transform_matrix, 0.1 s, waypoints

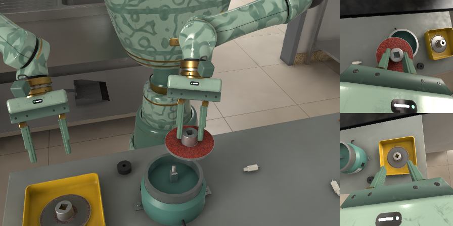R 468 -372 139, 57 6 -82, 11 -99 0, 58. L 505 -82 153, 54 -23 -81, -37 -93 2, 33. Camera 1011 -269 620, -77 21 -61, 27 96 1
right matrix: 0.818 0.106 0.565 0.468 0.088 -0.994 0.059 -0.372 0.569 0.001 -0.823 0.139; gripper: 0.058
left matrix: 0.759 -0.371 0.535 0.505 -0.289 -0.928 -0.233 -0.082 0.584 0.022 -0.812 0.153; gripper: 0.033

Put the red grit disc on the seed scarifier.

right matrix: 0.818 0.106 0.565 0.469 0.088 -0.994 0.060 -0.372 0.568 0.001 -0.823 0.139
left matrix: 0.757 -0.371 0.537 0.521 -0.289 -0.928 -0.234 -0.101 0.586 0.022 -0.810 0.146; gripper: 0.000
